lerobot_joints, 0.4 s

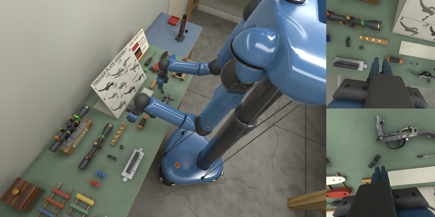R joints -16 3 83 0 -86 -167, 436 -119 61, 0 -1 -100, -5 100 -1, 5. L joints 10 -4 114 2 -95 -9, 455 270 193, 26 0 -97, 0 -100 0, 13. Torso joints 840. Base. Camera 185 736 1150, 12 -54 -84, -91 -39 12
{"right_j1.pos": -15.5, "right_j2.pos": 2.7, "right_j3.pos": 83.5, "right_j4.pos": -0.5, "right_j5.pos": -86.0, "right_j6.pos": -167.4, "right_grip.pos": 5, "left_j1.pos": 9.7, "left_j2.pos": -4.3, "left_j3.pos": 113.5, "left_j4.pos": 2.5, "left_j5.pos": -94.5, "left_j6.pos": -9.1, "left_grip.pos": 14, "t1.pos": 839.6, "forward.pos": 0.0, "left.pos": 0.0, "turn_left.pos": 0.0}

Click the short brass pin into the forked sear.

{"right_j1.pos": -29.5, "right_j2.pos": -6.0, "right_j3.pos": 92.1, "right_j4.pos": 0.0, "right_j5.pos": -86.2, "right_j6.pos": -167.9, "right_grip.pos": 0, "left_j1.pos": 9.7, "left_j2.pos": -4.3, "left_j3.pos": 113.5, "left_j4.pos": 2.5, "left_j5.pos": -94.5, "left_j6.pos": -9.1, "left_grip.pos": 14, "t1.pos": 839.6, "forward.pos": 0.1, "left.pos": 0.0, "turn_left.pos": 0.0}
